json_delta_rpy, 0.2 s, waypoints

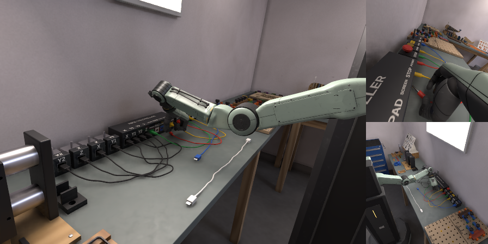R 23 -732 22, -5 -22 -98, -96 27 -1, 9, tips 22 37 129, 23 77 131, 8 53 89, -13 48 80. Base. Camera 831 -130 425, -78 -53 -33, -58 81 9

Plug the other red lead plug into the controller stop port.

{"arm": {"position": {"x": -0.7, "y": -2.2, "z": -13.5}, "rotation": {"roll": 3.5, "pitch": -0.3, "yaw": 0.0}, "thumb": {"thumb_x": 0.0, "thumb_y": 0.4, "thumb_z": -0.4}, "index": {"index_x": -0.3, "index_y": -0.3, "index_z": -0.1}, "middle": {"middle_x": 0.0, "middle_y": 0.1, "middle_z": 0.1}, "ring": {"ring_x": 0.0, "ring_y": 0.0, "ring_z": 0.7}}, "base": {"forward": -0.1, "left": 0.0, "turn_left": -0.1}}
